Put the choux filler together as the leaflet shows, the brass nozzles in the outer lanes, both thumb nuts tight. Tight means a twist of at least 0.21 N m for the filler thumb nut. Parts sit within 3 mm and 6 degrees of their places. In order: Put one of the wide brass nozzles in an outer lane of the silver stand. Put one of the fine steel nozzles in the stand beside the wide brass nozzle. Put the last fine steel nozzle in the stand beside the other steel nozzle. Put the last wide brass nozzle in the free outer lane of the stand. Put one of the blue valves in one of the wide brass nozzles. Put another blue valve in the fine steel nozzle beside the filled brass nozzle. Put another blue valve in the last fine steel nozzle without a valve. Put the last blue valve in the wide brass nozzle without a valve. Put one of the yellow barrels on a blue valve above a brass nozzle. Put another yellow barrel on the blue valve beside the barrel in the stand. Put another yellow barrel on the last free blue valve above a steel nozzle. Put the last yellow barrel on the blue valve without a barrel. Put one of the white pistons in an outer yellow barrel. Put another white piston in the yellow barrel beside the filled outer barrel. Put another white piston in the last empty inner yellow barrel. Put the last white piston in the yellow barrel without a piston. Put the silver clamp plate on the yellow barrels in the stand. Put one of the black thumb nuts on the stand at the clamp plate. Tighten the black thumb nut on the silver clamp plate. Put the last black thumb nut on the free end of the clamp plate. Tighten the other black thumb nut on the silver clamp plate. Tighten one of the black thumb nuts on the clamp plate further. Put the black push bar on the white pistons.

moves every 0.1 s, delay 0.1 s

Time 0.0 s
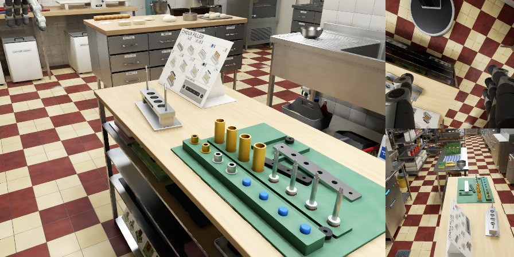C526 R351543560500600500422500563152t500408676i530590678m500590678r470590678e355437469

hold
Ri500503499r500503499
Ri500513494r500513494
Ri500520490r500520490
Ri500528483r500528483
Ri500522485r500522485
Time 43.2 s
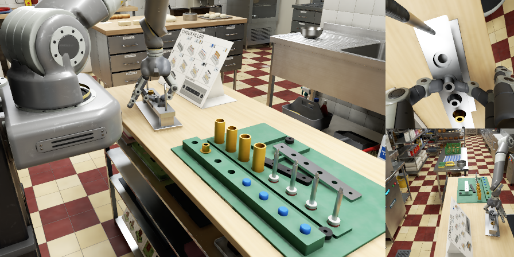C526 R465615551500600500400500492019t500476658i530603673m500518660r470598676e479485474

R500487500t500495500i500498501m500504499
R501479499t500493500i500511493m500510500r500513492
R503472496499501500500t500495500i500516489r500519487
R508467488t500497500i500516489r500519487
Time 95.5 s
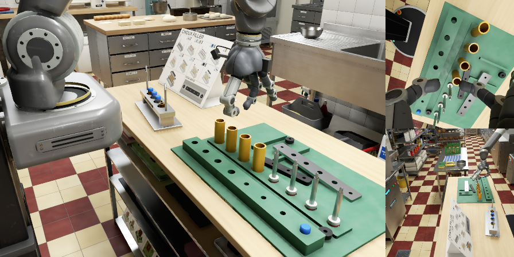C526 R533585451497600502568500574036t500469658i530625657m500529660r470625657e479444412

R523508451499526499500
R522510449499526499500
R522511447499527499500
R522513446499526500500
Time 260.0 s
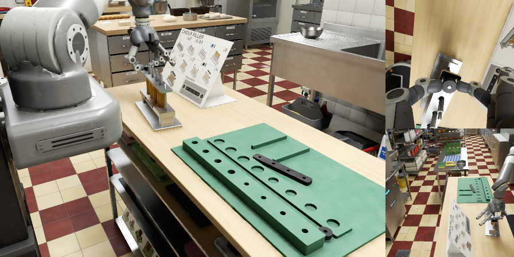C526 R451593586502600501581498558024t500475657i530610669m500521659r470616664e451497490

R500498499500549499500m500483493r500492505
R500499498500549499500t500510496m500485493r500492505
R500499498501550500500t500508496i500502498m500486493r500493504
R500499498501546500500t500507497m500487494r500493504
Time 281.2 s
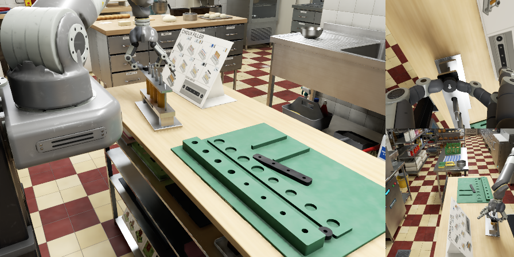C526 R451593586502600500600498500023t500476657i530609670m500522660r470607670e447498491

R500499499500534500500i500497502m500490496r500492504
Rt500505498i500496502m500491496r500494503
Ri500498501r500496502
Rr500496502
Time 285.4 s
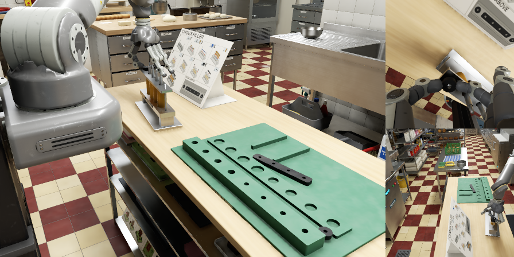C526 R451593586502600498588497452024t500474658i530603673m500522659r470605672e445499491

R499500500500467500500t500497500m500502500
R500500500501452500500t500496500i500499500m500503500r500501500
R500499500500450500500t500497500i500500501r500502499e512496497
R500499500500450500500i500503498m500502500r500503499
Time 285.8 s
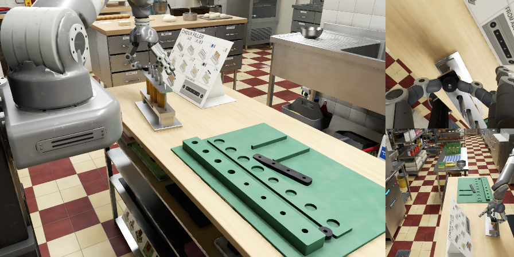C526 R451593586503600500600497494030t500472658i530603673m500525660r470604672e447498491

R501500501500450501500i500504498
R500500500500451501500i500509494r500507495
R500500500500451500500i500513491r500511492
R500500500500452500500t500501500i500512491r500510492
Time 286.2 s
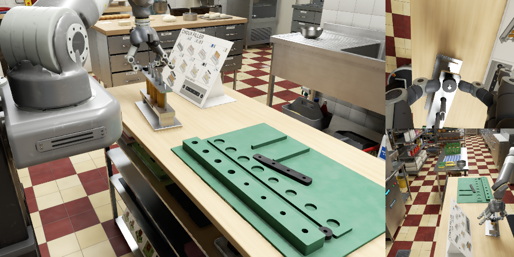C526 R451593586502600502575498566033t500470658i530608670m500527660r470607671e452497490

R500500500500460500500i500511491r500508494
R501500500500479500500i500506495r500510491
hold
Ri500505496r500507494
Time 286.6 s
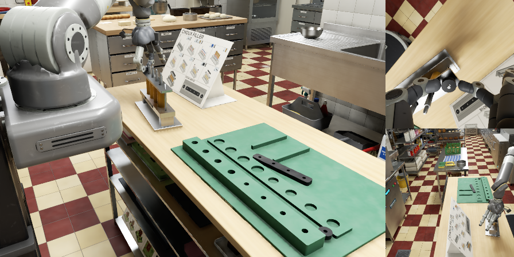C526 R451593586501600503528497596033t500471658i530618663m500527660r470617663e454497489

Ri500504496
Rt500505500m500495500
R499500499
R499500499500501500500t500499500m500495500
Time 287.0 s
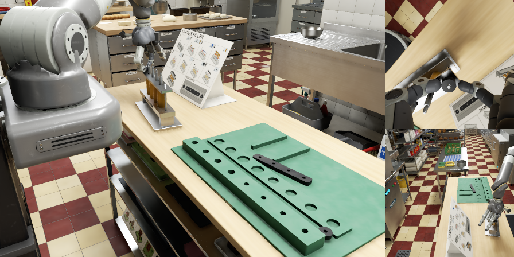C526 R451593586501600502528497596031t500471658i530621660m500526660r470625657e454497489

Rt500501499i500503497m500497498r500499501
R500500500500509500500t500507496i500501499m500488493r500494505
R500500499500528500500t500513494i500497502m500480489r500493506
R500499499500543500500t500513494i500494505m500480489r500492506
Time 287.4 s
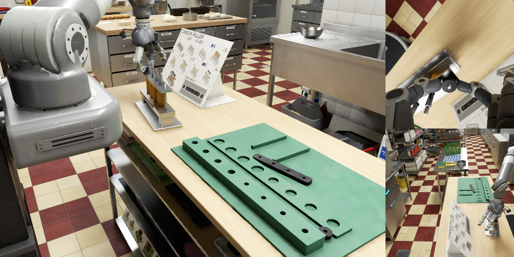C526 R451594586501600502534498594026t500473657i530620662m500522659r470623658e454497489

R500498499500549500500t500513495i500493505m500480490r500492506
R500498499500550500500t500511495i500496503m500482491r500492506
R500498499500549500500i500496502m500483492r500492505
R500499499500549500500t500509496i500496503m500484493r500492505
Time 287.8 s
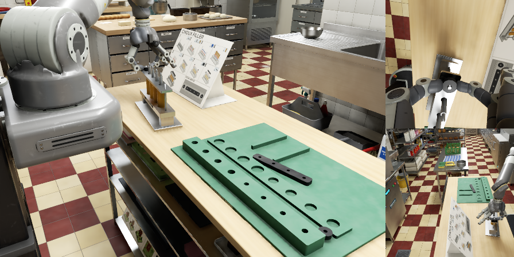C526 R451594586502600501588498548023t500476657i530611668m500522659r470613666e450497490

R500499499500550499500t500508496m500485493r500492505e495503501
R500499499500550499500t500507497i500495503m500486494r500492505
R500499499500544500500i500499500m500487494r500492505
R499499499500524500500t500506497m500488495r500493503
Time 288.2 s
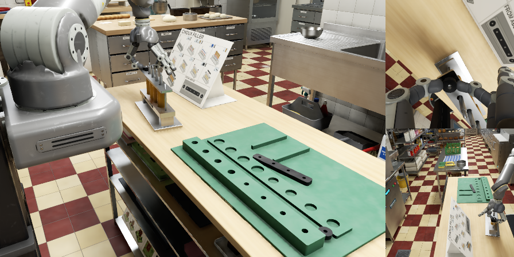C526 R451594586502600499596497472023t500476657i530607671m500522659r470604672e447499491

R499499499500507500500i500498501
Ri500494503r500497501
Rr500497501
Rt500504498i500498501m500492497r500499501
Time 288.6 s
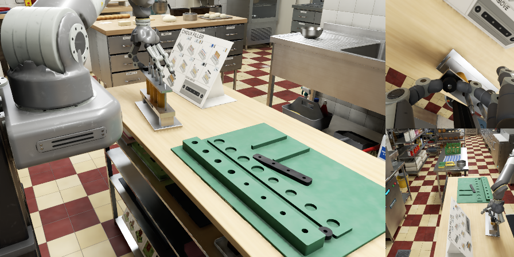C526 R451594586502600498587497452024t500475657i530604672m500522660r470597675e446500491

R499499499501500500500t500501500i500503498m500498500r500501500
R499499499501494500500t500499500i500505498m500501500
R499499499500473500500t500498500i500504498m500502500
R499500499500454500500t500496499m500503499
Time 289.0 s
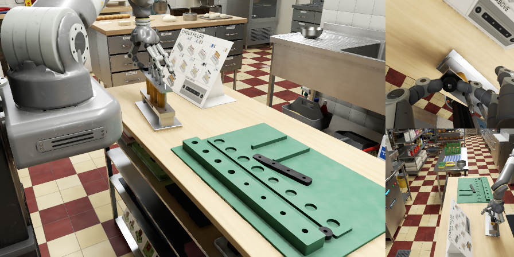C526 R451593586502600499589498454026t500474658i530604672m500524660r470597676e446499491

R500500500500449500500
R500500500500450500500t500498500
R500500500500450500500
R501499500500450500500
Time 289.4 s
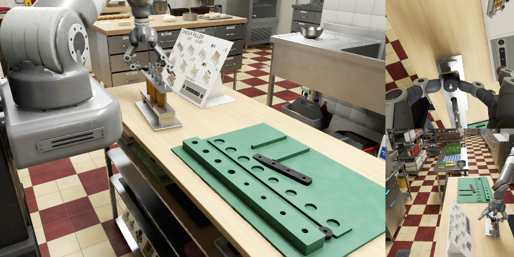C526 R450593586502600500596498527032t500471657i530606671m500527660r470597675e449497490

R501499501500451500500i500508495r500511494
R500500500500452500500i500513491r500517490
R500500500500456500500i500512491r500516490
R500500500500473500500i500509493r500515489
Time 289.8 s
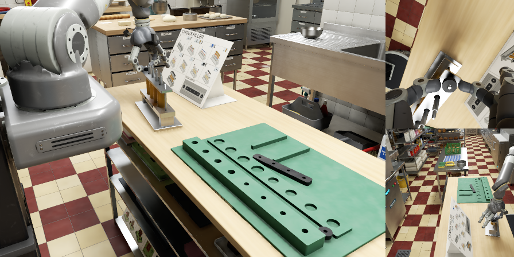C526 R450593586502600502550497586032t500471657i530612667m500527660r470606671e452497489

Ri500508493r500512491
Rr500509493
Rr500505496
Rt500504501i500503497m500496501r500502498
